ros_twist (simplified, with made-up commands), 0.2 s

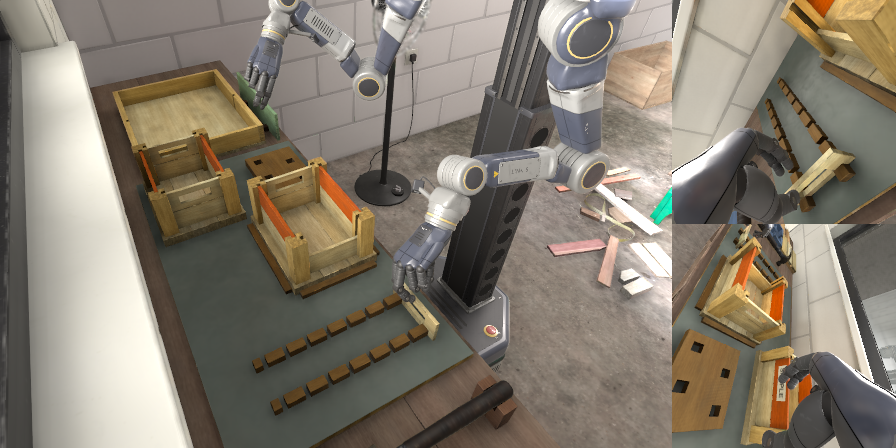R 455 -349 1027, 36 -19 -91, 46 89 0, 61, tips 15 9 124, 24 84 126, 6 84 125, -10 40 66, -22 39 60. L 398 277 879, 1 35 -94, -100 0 -1, 24, tips 15 -27 124, 24 -67 125, 7 -66 125, -10 -40 66, -22 -39 59. Base. Camera 783 668 1550, -34 -65 -68, -88 48 -1

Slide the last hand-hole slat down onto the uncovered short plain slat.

right_twist: {linear: {x: 0.000, y: 0.000, z: 0.000}, angular: {x: 0.00, y: 0.00, z: 0.00}}
right_gripper: {position: 0.060}
right_thumb: {thumb_x: 0.000, thumb_y: 0.000, thumb_z: 0.000}
right_index: {index_x: 0.000, index_y: 0.000, index_z: 0.000}
right_middle: {middle_x: 0.000, middle_y: 0.000, middle_z: 0.000}
right_ring: {ring_x: 0.000, ring_y: 0.000, ring_z: 0.000}
right_little: {little_x: 0.000, little_y: 0.000, little_z: 0.000}
left_twist: {linear: {x: 0.004, y: 0.000, z: 0.000}, angular: {x: -0.02, y: 0.01, z: -0.01}}
left_gripper: {position: 0.025}
left_thumb: {thumb_x: 0.000, thumb_y: 0.000, thumb_z: 0.000}
left_index: {index_x: 0.000, index_y: 0.000, index_z: 0.000}
left_middle: {middle_x: 0.000, middle_y: 0.000, middle_z: 0.000}
left_ring: {ring_x: 0.000, ring_y: 0.000, ring_z: 0.000}
left_little: {little_x: 0.000, little_y: 0.000, little_z: 0.000}
cmd_vel: {linear: {x: 0.000, y: 0.000}, angular: {z: 0.00}}
